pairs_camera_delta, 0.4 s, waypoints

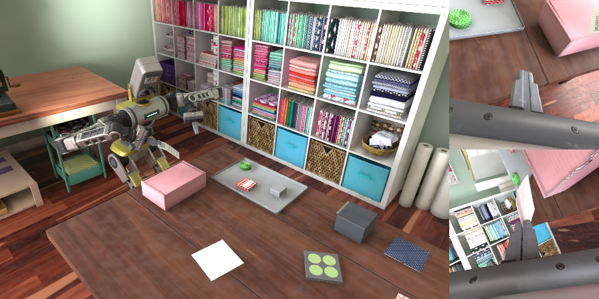R -326 -29 1589, 84 28 46, -45 84 31, 0. L -156 -98 1827, 24 91 -35, -95 14 -29, 0. Base. Camera 962, 2 -87 -49

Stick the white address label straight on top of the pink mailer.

R: position x=+0 y=+0 z=+0 grip=+1 | L: position x=+0 y=+0 z=+0 rotation rx=-0.1 ry=+0.0 rz=+0.0 grip=+1 | base forward=-10 left=+1 turn_left=-12.0
